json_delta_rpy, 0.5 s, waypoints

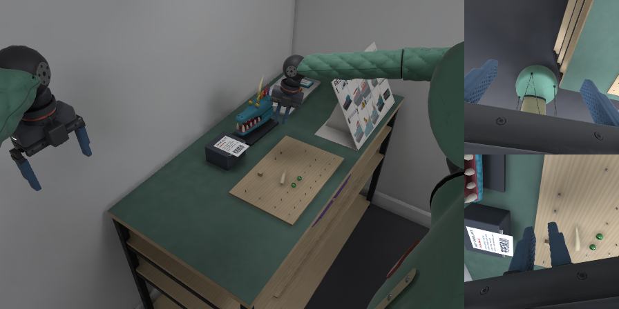R 726 -676 164, 13 19 -97, -92 -35 -19, 18. L 783 115 499, 0 0 -100, 0 -100 0, 110. Base. Camera 153 374 1007, 46 -61 -65, -81 -58 -4

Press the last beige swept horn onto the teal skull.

{"right": {"position": {"x": -97.5, "y": 103.8, "z": -105.0}, "rotation": {"roll": 19.7, "pitch": 2.6, "yaw": 0.0}}, "left": {"position": {"x": 0.1, "y": -0.1, "z": -0.1}}}
